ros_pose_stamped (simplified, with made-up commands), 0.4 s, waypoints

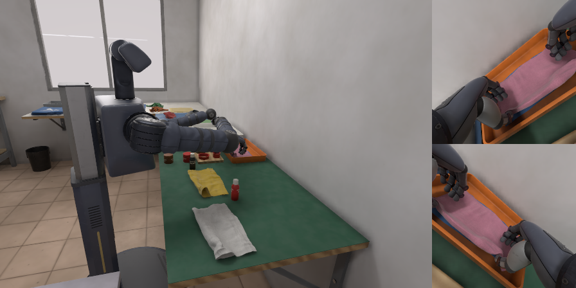R 655 70 41, 6 3 -100, 99 -14 5, 32, tips 15 23 124, 21 70 125, 4 71 125, -12 71 121, -28 73 109. L 707 241 41, 4 -6 -100, -94 34 -5, 32, tips 15 -23 124, 21 -71 125, 4 -70 126, -12 -71 121, -28 -73 109. Base. Camera -113 -931 522, 50 80 -33, 85 -52 3
right_pose: {position: {x: 0.6553, y: 0.0697, z: 0.0413}, orientation: {x: 0.754, y: 0.656, z: 0.030, w: 0.008}}
right_gripper: {position: 0.0322}
right_thumb: {thumb_x: 0.0149, thumb_y: 0.0231, thumb_z: 0.1244}
right_index: {index_x: 0.0209, index_y: 0.0700, index_z: 0.1252}
right_middle: {middle_x: 0.0038, middle_y: 0.0707, middle_z: 0.1250}
right_ring: {ring_x: -0.0123, ring_y: 0.0706, ring_z: 0.1212}
right_little: {little_x: -0.0281, little_y: 0.0728, little_z: 0.1088}
left_pose: {position: {x: 0.7075, y: 0.2414, z: 0.0413}, orientation: {x: 0.573, y: -0.819, z: 0.035, w: 0.003}}
left_gripper: {position: 0.0325}
left_thumb: {thumb_x: 0.0149, thumb_y: -0.0231, thumb_z: 0.1241}
left_index: {index_x: 0.0207, index_y: -0.0707, index_z: 0.1250}
left_middle: {middle_x: 0.0039, middle_y: -0.0704, middle_z: 0.1256}
left_ring: {ring_x: -0.0122, ring_y: -0.0711, ring_z: 0.1215}
left_little: {little_x: -0.0275, little_y: -0.0732, little_z: 0.1095}
base: {forward: 0.0000, left: 0.0000, turn_left: 0.000}

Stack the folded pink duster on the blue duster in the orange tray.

right_pose: {position: {x: 0.6556, y: 0.0699, z: 0.0528}, orientation: {x: 0.754, y: 0.656, z: 0.030, w: 0.008}}
right_thumb: {thumb_x: 0.0148, thumb_y: 0.0233, thumb_z: 0.1244}
right_index: {index_x: 0.0209, index_y: 0.0706, index_z: 0.1255}
right_middle: {middle_x: 0.0038, middle_y: 0.0705, middle_z: 0.1249}
right_ring: {ring_x: -0.0122, ring_y: 0.0707, ring_z: 0.1212}
right_little: {little_x: -0.0280, little_y: 0.0729, little_z: 0.1088}
left_pose: {position: {x: 0.7077, y: 0.2415, z: 0.0514}, orientation: {x: 0.573, y: -0.819, z: 0.034, w: 0.003}}
left_gripper: {position: 0.0323}
left_thumb: {thumb_x: 0.0152, thumb_y: -0.0230, thumb_z: 0.1241}
left_index: {index_x: 0.0207, index_y: -0.0706, index_z: 0.1250}
left_middle: {middle_x: 0.0040, middle_y: -0.0703, middle_z: 0.1257}
left_ring: {ring_x: -0.0122, ring_y: -0.0712, ring_z: 0.1214}
left_little: {little_x: -0.0283, little_y: -0.0723, little_z: 0.1092}
base: {forward: -0.0002, left: 0.0000, turn_left: 0.000}
